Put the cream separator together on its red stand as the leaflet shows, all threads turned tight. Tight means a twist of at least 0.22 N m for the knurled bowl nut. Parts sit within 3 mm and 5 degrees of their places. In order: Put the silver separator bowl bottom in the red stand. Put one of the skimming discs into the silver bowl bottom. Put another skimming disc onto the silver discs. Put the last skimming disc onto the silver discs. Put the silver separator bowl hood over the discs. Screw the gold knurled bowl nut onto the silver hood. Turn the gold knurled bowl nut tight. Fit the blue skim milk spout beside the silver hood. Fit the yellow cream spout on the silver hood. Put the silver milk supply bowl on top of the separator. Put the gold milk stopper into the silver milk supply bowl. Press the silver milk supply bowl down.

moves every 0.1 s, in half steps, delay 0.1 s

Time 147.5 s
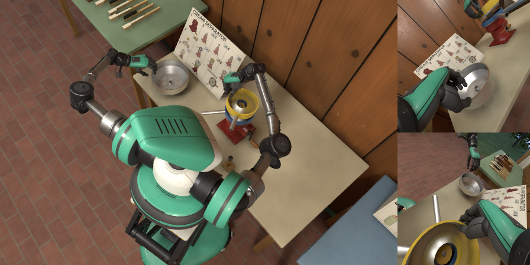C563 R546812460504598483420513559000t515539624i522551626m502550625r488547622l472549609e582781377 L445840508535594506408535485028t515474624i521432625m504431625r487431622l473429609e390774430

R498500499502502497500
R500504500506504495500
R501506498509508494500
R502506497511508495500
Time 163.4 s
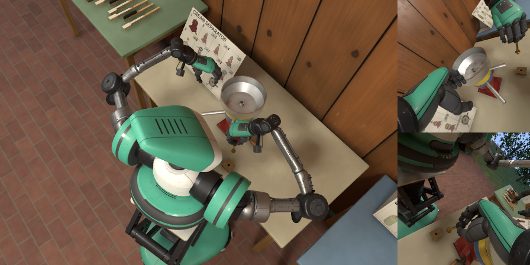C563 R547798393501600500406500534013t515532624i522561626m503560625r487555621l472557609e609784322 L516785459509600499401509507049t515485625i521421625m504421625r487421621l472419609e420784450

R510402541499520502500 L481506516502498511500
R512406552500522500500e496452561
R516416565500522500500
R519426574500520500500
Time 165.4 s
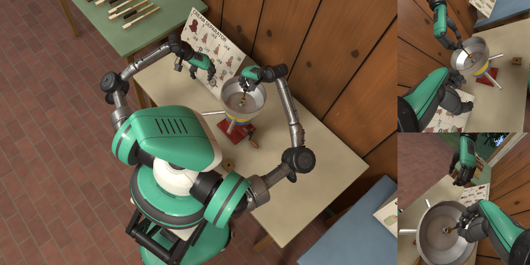C563 R560781447500600500437500578014t515532624i521561626m504560625r487555621l472557609e599770359 L511786463500600500400500505050t515485625i521421625m504421625r487421621l472419609e419783450

hold
Rt501516495i499486495
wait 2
R498500499
R497504500
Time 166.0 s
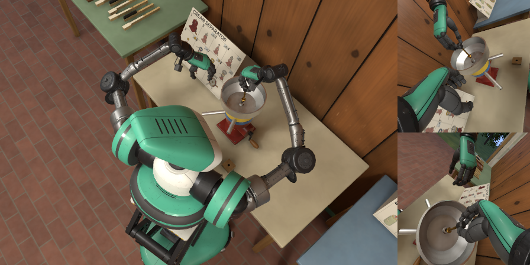C563 R560781447500600500437500578014t515532624i521561626m504560625r487555621l472557609e599770359 L511786463500600500400500505050t515485625i521421625m504421625r487421621l472419609e419783450

R498506503
R496508502
R496508502
R496506502
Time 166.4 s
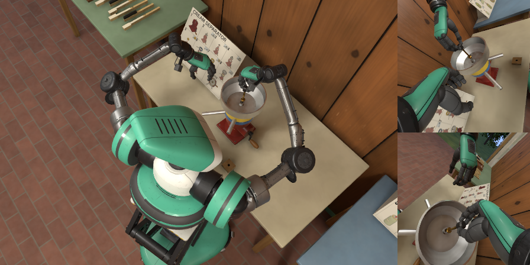C563 R559782448500600500437500578014t515532624i521561626m504560625r487555621l472557609e598771359 L511786463500600500400500505050t515485625i521421625m504421625r487421621l472419609e419783450

R497506500
R498508499
R500510500
R500510500
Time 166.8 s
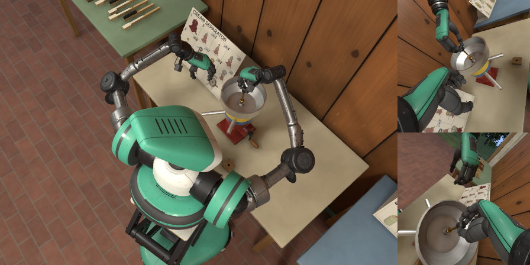C563 R559784448500600500437500578014t515532624i521561626m504560625r487555621l472557609e598772359 L511786463500600500400500505050t515485625i521421625m504421625r487421621l472419609e419783450

R501510498
R500510497
R500510497
R498510499
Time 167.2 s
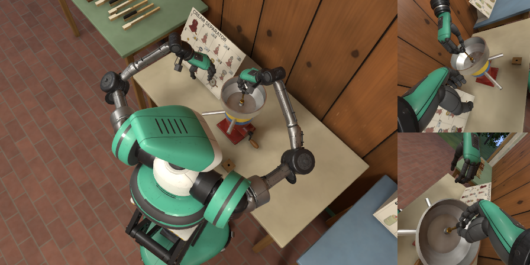C563 R559786448500600500437500578014t515532624i521561626m504560625r487555621l472557609e599773359 L511786463500600500400500505050t515485625i521421625m504421625r487421621l472419609e419783450

R500508500
hold
R500498500
hold
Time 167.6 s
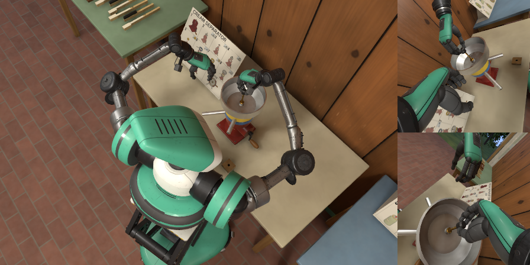C563 R559787448500600500437500578014t515532624i521561626m504560625r487555621l472557609e599774358 L511786463500600500400500505050t515485625i521421625m504421625r487421621l472419609e419783450

hold
hold
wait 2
R500500500t500509498i500492498m500497499
Rt500501500i500499500m500499500
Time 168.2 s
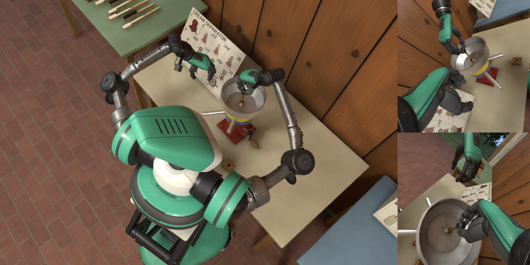C563 R559787448500600500437500578014t515532624i521561626m504560625r487555621l472557609e599774358 L511786463500600500400500505050t515485625i521421625m504421625r487421621l472419609e419783450

Rt500499500i500501500m500501500r500501500l500501500
Rt500499500i499502500m500502500r500502500l500502500
Rt500499500i500502500m500502500r500503500l500503500
hold
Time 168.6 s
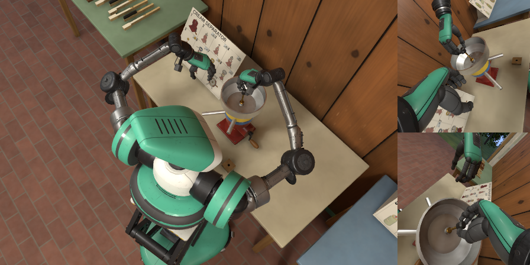C563 R559787448500600500437500578018t514529625i521563626m504561625r487556621l472558609e599774358 L511786463500600500400500505050t515485625i521421625m504421625r487421621l472419609e419783450

hold
hold
Rt500496500i500504500m500504500r500504500l500504500
R501496498t500495500i500506500m500507500r500509500l499511500
R501490498t501496500i500505499r500509500l500509500
